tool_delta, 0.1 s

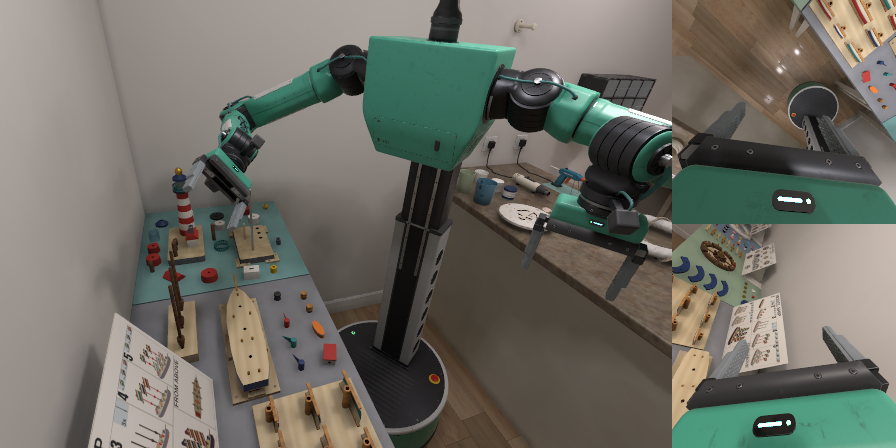R -222 345 636, -5 28 -96, -57 -80 -20, 110. L 393 330 453, 0 100 0, -82 0 57, 110. Base. Camera 782, 4 50 86, 100 -7 0

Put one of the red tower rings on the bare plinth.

R425482458507475536500 L500500500500500500500 B500500500
